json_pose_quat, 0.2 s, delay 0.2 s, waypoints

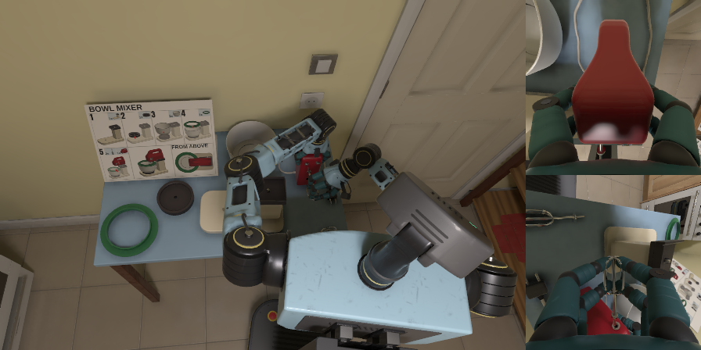R 418 65 168, -23 58 -78, -13 78 61, 5, tips 18 -10 130, 19 11 130, -19 10 129, -19 -8 129. L 568 82 144, 9 2 -100, 23 -97 0, 66, tips 19 40 131, 19 -42 131, -19 -42 131, -19 41 131. Base. Camera -142 207 1244, 49 2 -87, 12 -99 4
{"right": {"position": [0.418, 0.065, 0.168], "rotation": [0.087, 0.099, -0.939, -0.317], "gripper": 0.005, "thumb": [0.018, -0.010, 0.130], "index": [0.019, 0.011, 0.130], "middle": [-0.019, 0.010, 0.129], "ring": [-0.019, -0.008, 0.129]}, "left": {"position": [0.568, 0.082, 0.144], "rotation": [0.003, -0.992, -0.114, -0.045], "gripper": 0.066, "thumb": [0.019, 0.040, 0.131], "index": [0.019, -0.042, 0.131], "middle": [-0.019, -0.042, 0.131], "ring": [-0.019, 0.041, 0.131]}, "base": [0.000, 0.000, 0.000]}

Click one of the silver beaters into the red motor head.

{"right": {"position": [0.428, 0.069, 0.168], "rotation": [0.086, 0.098, -0.940, -0.316], "gripper": 0.000, "thumb": [0.019, 0.010, 0.119], "index": [0.019, -0.019, 0.111], "middle": [-0.019, -0.019, 0.112], "ring": [-0.019, 0.019, 0.111]}, "left": {"position": [0.568, 0.082, 0.146], "rotation": [0.003, -0.992, -0.114, -0.047], "gripper": 0.051, "thumb": [0.019, 0.017, 0.127], "index": [0.019, -0.005, 0.123], "middle": [-0.019, -0.005, 0.123], "ring": [-0.019, 0.005, 0.123]}}
